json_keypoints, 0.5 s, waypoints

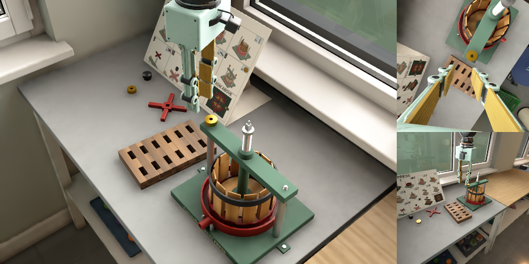R 806 198 249, 0 0 -100, -95 -32 0, 45. Base. Camera 319 -409 906, 44 55 -71, 78 -63 -1
{"arm": {"points": [805.6, 198.0, 368.6, 836.8, 208.6, 248.6, 774.7, 187.8, 248.5]}, "base": [0.0, 0.0, 0.000]}

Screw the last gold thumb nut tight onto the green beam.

{"arm": {"points": [816.5, 329.5, 334.1, 835.7, 357.7, 214.1, 797.1, 301.3, 214.1]}, "base": [0.0, -0.2, 0.000]}
